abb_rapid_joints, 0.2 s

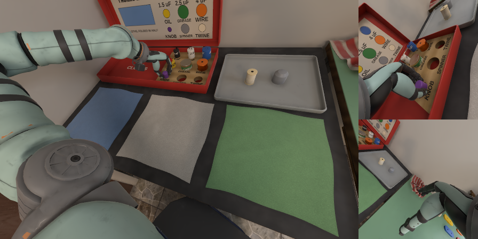R joints 146 92 -86 121 -104 92 -162, 477 -203 272, 0 0 -100, 96 29 0, 81, tips 13 -10 103, 18 89 104, 3 90 105. L joints 64 116 -60 115 109 -38 20, 511 422 36, 0 0 -100, -97 23 0, 15, tips 12 -25 105, 18 -54 105, 3 -53 105. Torso joints 103. Base. Head 38 42. Camera 226 52 385, 33 46 -83, 58 -79 -20
T_ROB_R: MoveAbsJ [145.8,92.5,-86.3,120.7,-104.1,92.4,-162.2], vmax, fine, tool0;
T_ROB_R: g_MoveTo 80.6;
T_ROB_R: Set_thumb [12.6,-10.3,103.3];
T_ROB_R: Set_index [17.8,89.0,104.3];
T_ROB_R: Set_middle [3.4,89.6,105.3];
T_ROB_L: MoveAbsJ [64.3,115.8,-59.7,115.3,109.0,-37.7,19.6], vmax, fine, tool0;
T_ROB_L: g_MoveTo 15.5;
T_ROB_L: Set_thumb [12.5,-25.2,104.6];
T_ROB_L: Set_index [17.9,-53.5,105.2];
T_ROB_L: Set_middle [3.3,-53.1,104.9];
Set_torso [103.3];
Set_base [0.0,0.0,0.0];
Set_head [37.9,42.1];

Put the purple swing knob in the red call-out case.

T_ROB_L: g_MoveTo 18.3;
T_ROB_L: Set_thumb [12.4,-23.4,104.6];
T_ROB_L: Set_index [18.0,-55.3,105.2];
T_ROB_L: Set_middle [3.2,-54.9,105.0];
Set_head [38.1,41.9];
